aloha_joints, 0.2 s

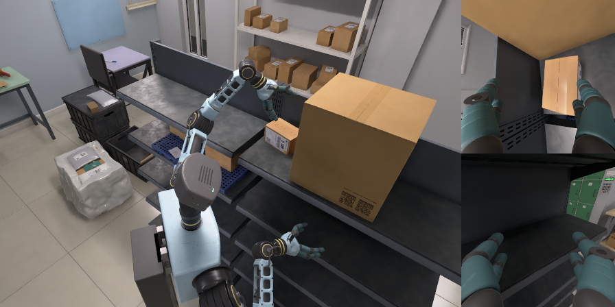R joints 19 22 -56 127 -36 -75 150, 506 -46 157, 98 5 -22, 5 -100 -4, 104, tips 18 -60 131, 19 60 132, -19 60 132, -19 -60 131. L joints 132 58 -81 69 100 -95 34, 535 378 526, 66 -23 -71, -74 -37 -56, 112, tips 18 66 131, 19 -66 131, -19 -66 131, -19 66 131. Torso joints 924. Base. Camera -10 -549 1161, 25 72 -65, 95 -32 1
[2.304, 1.019, -1.410, 1.206, 1.741, -1.657, 0.601, 1.00, 0.018, 0.066, 0.131, 0.019, -0.066, 0.131, -0.019, -0.066, 0.131, -0.019, 0.066, 0.131, 0.340, 0.386, -0.972, 2.217, -0.621, -1.304, 2.627, 0.93, 0.018, -0.060, 0.131, 0.019, 0.060, 0.132, -0.019, 0.060, 0.132, -0.019, -0.060, 0.131, 0.924, 0.000, 0.000, 0.000]

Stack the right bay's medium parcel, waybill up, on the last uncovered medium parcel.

[2.228, 0.999, -1.406, 1.146, 1.837, -1.717, 0.567, 1.00, 0.018, 0.066, 0.131, 0.019, -0.066, 0.131, -0.019, -0.067, 0.131, -0.019, 0.066, 0.131, 0.341, 0.386, -0.971, 2.214, -0.619, -1.302, 2.628, 0.93, 0.018, -0.060, 0.131, 0.019, 0.060, 0.132, -0.019, 0.060, 0.132, -0.019, -0.060, 0.131, 0.924, 0.000, 0.000, 0.000]
